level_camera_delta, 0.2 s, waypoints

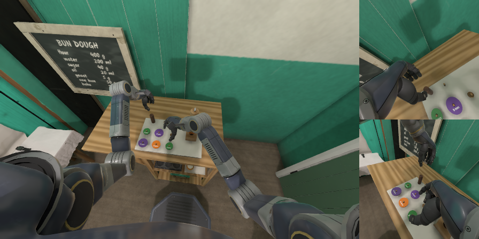R -62 587 339, -39 91 -18, -41 0 91, 44, tips 15 6 124, 15 87 126, 6 44 74, -10 40 66, -21 39 59. L -175 573 519, 16 99 -6, -22 -2 -97, 44, tips 15 -17 124, 21 -76 126, 4 -76 125, -12 -77 122, -28 -79 109. Base. Head 8 54. Camera 781, 0 81 59, 100 0 0

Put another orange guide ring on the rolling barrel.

R471543505500506500501t500500500i500501500m500500499r500500500l501500499 L466524514504499513500t500500500i500501500m500500500r500500500l500500500 B500500500
